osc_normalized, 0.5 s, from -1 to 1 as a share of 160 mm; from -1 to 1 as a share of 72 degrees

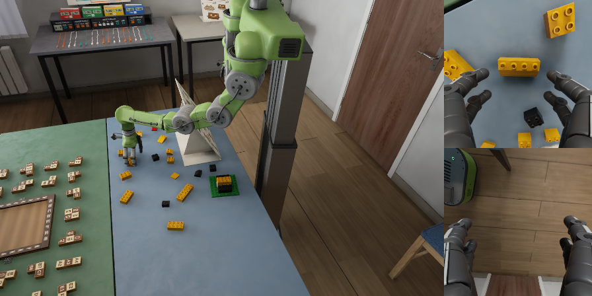R 88 -646 121, 0 0 -100, 38 -93 0, 126, tips 18 -74 147, 18 74 147, -18 74 147, -18 -74 147. L 578 1 38, 0 0 -100, -9 -100 0, 82, tips 18 48 147, 18 -49 147, -18 -49 147, -18 49 147. Base. Camera 196 1147 1074, -3 -76 -65, -100 2 2

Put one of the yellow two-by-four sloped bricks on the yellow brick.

[0.000, 0.000, 0.000, 0.000, 0.000, 0.000, -1.00, 0.000, 0.000, 0.000, 0.000, 0.000, 0.000, 0.000, 0.000, 0.000, 0.000, 0.000, 0.000, 0.005, -0.003, -0.106, -0.003, -0.001, 0.003, 0.08, 0.000, -0.038, 0.000, 0.000, 0.044, 0.000, 0.000, 0.044, 0.000, 0.000, -0.044, 0.000, 0.000, 0.000, 0.000]
